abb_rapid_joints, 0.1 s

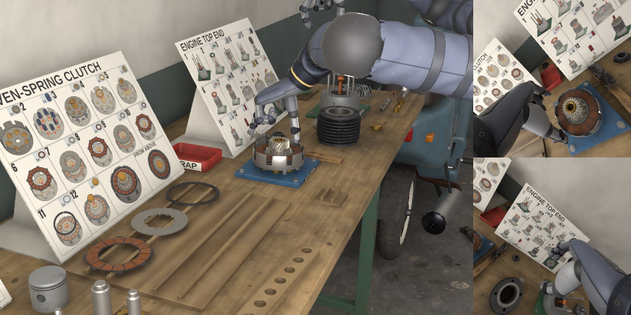R joints 92 50 -56 104 69 -101 47, 552 -247 293, 0 0 -100, 100 -3 0, 54, tips 15 12 125, 24 81 126, 6 82 125, -10 40 66, -22 39 59. L joints 104 26 -107 103 60 -69 82, 581 50 101, 3 3 -100, -100 6 -3, 62, tips 15 6 125, 15 -100 126, 7 -43 73, -10 -41 63, -22 -40 56. Torso joints 636. Base. Camera 221 1205 532, 33 -87 -37, -93 -36 0
T_ROB_R: MoveAbsJ [91.6,49.7,-56.2,104.4,68.8,-101.2,47.5], vmax, fine, tool0;
T_ROB_R: g_MoveTo 54.3;
T_ROB_R: Set_thumb [15.0,12.2,124.5];
T_ROB_R: Set_index [23.5,81.2,125.8];
T_ROB_R: Set_middle [5.8,81.7,125.5];
T_ROB_R: Set_ring [-10.0,40.4,65.8];
T_ROB_R: Set_little [-21.7,38.8,59.4];
T_ROB_L: MoveAbsJ [103.6,25.7,-107.2,102.6,60.1,-68.6,82.1], vmax, fine, tool0;
T_ROB_L: g_MoveTo 62.2;
T_ROB_L: Set_thumb [15.3,5.8,124.8];
T_ROB_L: Set_index [15.0,-99.5,125.7];
T_ROB_L: Set_middle [6.5,-43.2,73.1];
T_ROB_L: Set_ring [-10.4,-41.1,62.8];
T_ROB_L: Set_little [-21.7,-39.6,56.2];
Set_torso [636.2];
Set_base [0.0,0.0,0.0];

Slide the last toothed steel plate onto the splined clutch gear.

T_ROB_R: MoveAbsJ [91.6,49.6,-56.2,104.4,68.8,-101.3,47.5], vmax, fine, tool0;
T_ROB_R: Set_thumb [15.3,12.0,124.5];
T_ROB_R: Set_index [23.5,81.4,125.8];
T_ROB_R: Set_middle [5.8,82.2,125.5];
T_ROB_R: Set_ring [-10.1,40.4,65.0];
T_ROB_R: Set_little [-21.4,38.7,59.4];
T_ROB_L: MoveAbsJ [103.5,26.7,-107.3,102.8,60.0,-68.2,81.5], vmax, fine, tool0;
T_ROB_L: g_MoveTo 56.1;
T_ROB_L: Set_thumb [15.3,-1.2,124.8];
T_ROB_L: Set_index [15.0,-93.5,125.7];
T_ROB_L: Set_middle [6.6,-43.3,73.5];
T_ROB_L: Set_ring [-10.4,-40.1,65.8];
T_ROB_L: Set_little [-20.7,-38.6,59.2];
